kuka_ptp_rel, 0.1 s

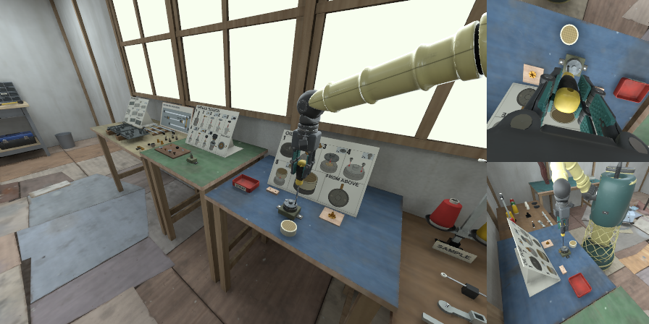R joints 148 24 31 99 -39 -67 73, 736 -181 220, 0 -1 -100, 62 78 0, 31. Torso joints 494. Base. Camera 141 4 552, 89 4 -46, 5 -100 0

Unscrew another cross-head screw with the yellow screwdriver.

PTP_REL {A1 -1.45, A2 1.74, A3 2.65, A4 -0.11, A5 -2.43, A6 -1.62, A7 -10.55}
GRIP(21.8)
